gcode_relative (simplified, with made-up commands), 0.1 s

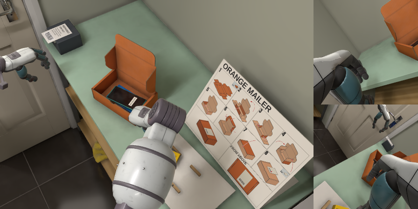R 688 -260 923, 26 -5 -96, -4 100 -7, 51, tips 21 9 153, 21 106 155, 8 55 93. L 597 259 898, 34 3 -94, -94 -7 -34, 45, tips 21 -25 153, 30 -90 154, 6 -91 155. Base. Camera 259 -704 1932, 42 40 -81, 69 -73 0

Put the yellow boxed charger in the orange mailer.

T1 G91 G1 X0.1 Y-9.2 Z0.2 A0.7 B1.5 C3.7 S50.5
T2 G91 G1 X0.0 Y0.0 Z0.0 A0.0 B0.0 C0.0 S45.0
